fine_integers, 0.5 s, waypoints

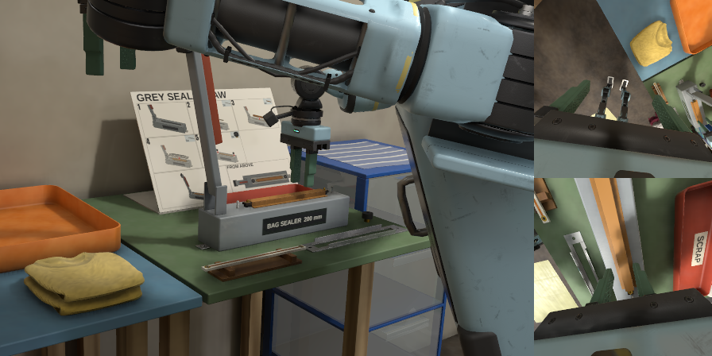R 275 -525 113, 1 1 -100, 71 -71 0, 34. L 495 20 380, 0 0 -100, 0 -100 0, 110. Base. Camera 177 868 441, 12 -97 -23, -99 -13 4
27479,-52539,11329,-28973,-12040,-168,3448,49532,2010,37957,-31409,3,-5,11000,0,0,0

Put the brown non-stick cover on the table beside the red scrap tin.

28366,-51675,8682,-28970,-12038,-193,3448,49550,2016,37974,-31409,1,-3,11000,-2,5,-1
